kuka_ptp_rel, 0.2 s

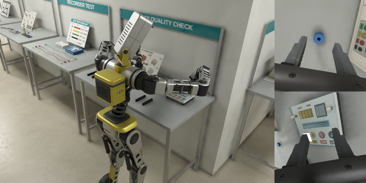R joints 81 44 -84 74 -74 65 -152, 571 -187 146, 18 49 -85, -1 -87 -50, 44. L joints 97 50 -117 95 -87 68 120, 466 271 73, 1 0 -100, 97 -22 1, 50. Torso joints 476. Base. Camera -840 -981 984, 62 61 -49, 70 -71 0

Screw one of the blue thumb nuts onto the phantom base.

R: PTP_REL {A1 0.04, A2 0.02, A3 -0.01, A4 0.10, A5 -0.03, A6 0.00, A7 0.09}
L: PTP_REL {A1 -0.01, A2 -0.10, A3 0.02, A4 -0.11, A5 0.07, A6 0.17, A7 0.02}
